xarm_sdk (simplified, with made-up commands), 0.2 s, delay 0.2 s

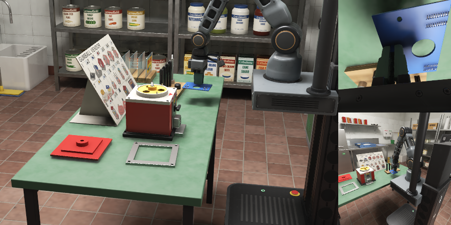R 410 -68 91, 0 0 -100, 13 99 0, 5. Base. Camera 254 1904 718, 13 -92 -37, -99 -15 2
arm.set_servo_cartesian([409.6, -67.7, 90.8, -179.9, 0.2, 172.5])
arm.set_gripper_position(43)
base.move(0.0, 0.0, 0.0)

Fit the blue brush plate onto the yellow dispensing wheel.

arm.set_servo_cartesian([434.9, 30.1, 151.9, -180.0, -0.2, 150.2])
arm.set_gripper_position(0)
